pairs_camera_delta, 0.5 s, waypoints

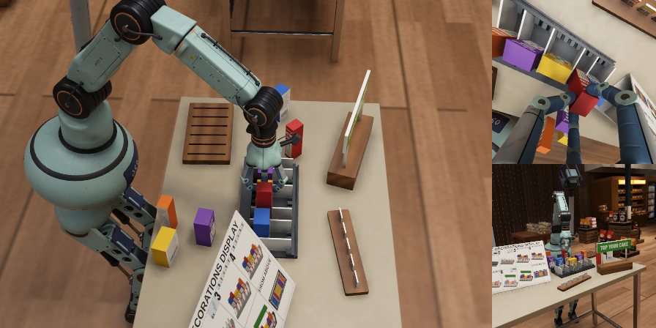R 47 48 1572, 3 71 71, -7 71 -70, 27, tips 0 -5 145, 27 15 146, -25 14 146. Base. Camera 1389, -2 -66 -75

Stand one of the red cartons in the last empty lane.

position x=-3 y=+21 z=+27 rotation rx=+0.6 ry=+0.5 rz=-0.5 grip=-15 thumb thumb_x=+0 thumb_y=+6 thumb_z=-4 index index_x=-12 index_y=-5 index_z=-4 middle middle_x=+11 middle_y=-5 middle_z=-4 | base forward=+0 left=+0 turn_left=+0.0
